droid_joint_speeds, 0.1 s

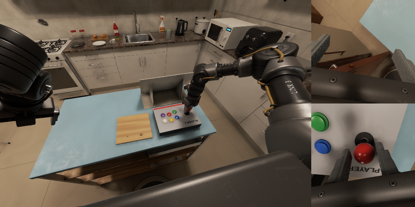R joints 99 40 -125 98 -60 3 -53, 519 -338 105, 0 0 -100, 35 -94 0, 43. L joints 147 15 -138 139 -75 25 -153, 382 354 382, 5 62 -78, 41 -73 -55, 110. Torso joints 847. Base. Camera 126 -17 681, 64 -14 -75, -22 -98 0

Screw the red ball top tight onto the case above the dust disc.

[0.02, 0.00, -0.04, 0.02, 0.03, 0.00, -2.05, 0.61, 0.00, 0.00, 0.00, 0.01, 0.00, 0.00, 0.01, 0.00, 0.001, 0.000, 0.000, 0.00]
